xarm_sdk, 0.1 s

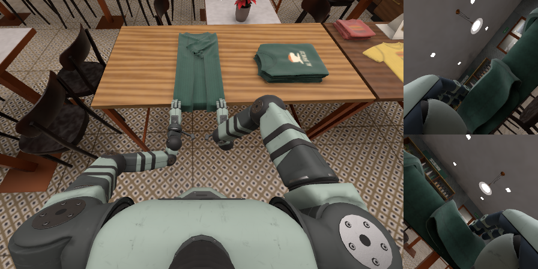R 576 -87 778, 82 4 -58, 58 3 82, 81, tips 13 -10 103, 18 81 106, 3 89 105, -11 90 102. L 575 116 778, 81 2 -58, -58 -2 -81, 81, tips 12 11 103, 17 -82 106, 4 -85 106, -10 -91 102. Base. Head 0 63. Camera 117 0 1398, 45 0 -89, 0 -100 0
right.set_servo_cartesian([575.5, -87.0, 777.9, 125.2, -0.1, 92.7])
right.set_gripper_position(850)
right.move_thumb(12.9, -10.2, 103.0)
right.move_index(17.6, 81.0, 105.9)
right.move_middle(3.3, 88.9, 105.5)
right.move_ring(-10.6, 90.1, 102.4)
left.set_servo_cartesian([574.7, 116.4, 777.6, -125.5, -0.1, -88.5])
left.set_gripper_position(850)
left.move_thumb(12.2, 10.7, 103.0)
left.move_index(17.3, -81.7, 105.8)
left.move_middle(3.8, -85.1, 105.8)
left.move_ring(-10.0, -90.5, 102.3)
base.move(0.0, 0.0, 0.0)
head.move(-0.1, 63.0)

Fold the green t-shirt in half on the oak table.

right.set_servo_cartesian([582.5, -86.7, 776.2, 121.0, 0.2, 92.7])
right.set_gripper_position(838)
right.move_thumb(12.8, -10.3, 102.9)
right.move_index(17.3, 75.9, 106.5)
right.move_middle(3.6, 88.7, 105.4)
right.move_ring(-10.6, 90.0, 102.4)
left.set_servo_cartesian([581.2, 116.8, 775.0, -121.2, 0.3, -88.5])
left.set_gripper_position(842)
left.move_thumb(12.2, 9.9, 103.4)
left.move_index(16.9, -74.3, 106.6)
left.move_middle(3.3, -88.8, 104.9)
left.move_ring(-10.0, -90.4, 102.4)
base.move(-0.1, 0.1, 0.0)
